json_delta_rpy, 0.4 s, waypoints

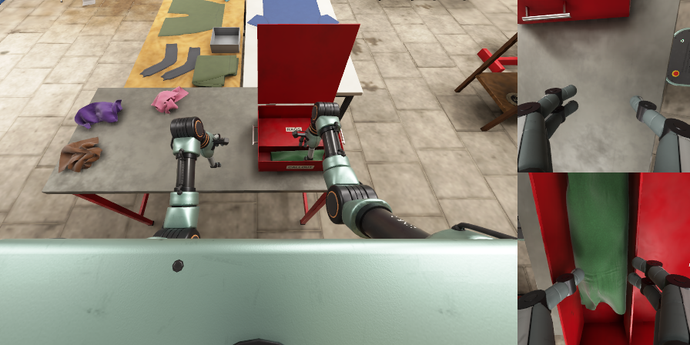R 571 -201 933, 0 7 -100, 100 3 0, 60, tips 0 -34 144, 12 45 148, -12 41 148. L 527 163 986, 26 -17 -95, -97 -2 -26, 70, tips 0 44 146, 12 -43 147, -12 -42 147. Base. Head 0 63. Camera 111 1 1639, 45 0 -89, 0 -100 0

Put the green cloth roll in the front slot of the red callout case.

{"right": {"position": {"x": 5.2, "y": -0.1, "z": -0.8}, "rotation": {"roll": 0.0, "pitch": -0.1, "yaw": -0.1}, "grip": 0.61, "thumb": {"thumb_x": 0.0, "thumb_y": -2.0, "thumb_z": 0.5}, "index": {"index_x": 0.0, "index_y": 8.8, "index_z": -0.9}, "middle": {"middle_x": 0.0, "middle_y": -0.2, "middle_z": -1.4}}, "left": {"position": {"x": 5.5, "y": -0.5, "z": -2.6}, "rotation": {"roll": 0.0, "pitch": 0.2, "yaw": 0.0}, "grip": 0.56, "thumb": {"thumb_x": 0.0, "thumb_y": 0.2, "thumb_z": 0.0}, "index": {"index_x": 0.0, "index_y": 0.4, "index_z": 0.0}, "middle": {"middle_x": 0.0, "middle_y": -0.2, "middle_z": 0.0}}, "base": {"forward": 0.5, "left": 0.1, "turn_left": 0.0}, "head": {"pan": -0.1, "tilt": 0.0}}
